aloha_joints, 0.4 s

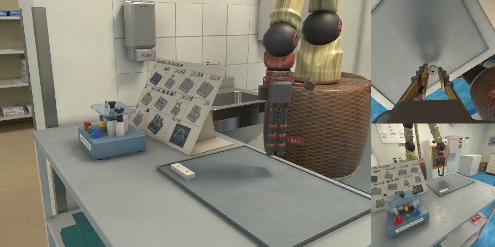R joints -5 9 42 103 1 26 58, 489 43 82, 0 1 -100, -82 -57 -1, 27. Torso joints 313. Camera 1337 393 401, -76 -58 -28, -61 79 0
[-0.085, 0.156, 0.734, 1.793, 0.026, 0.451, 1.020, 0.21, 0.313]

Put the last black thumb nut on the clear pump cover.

[0.088, 0.154, 0.702, 1.772, -0.007, 0.513, 0.561, 0.13, 0.313]
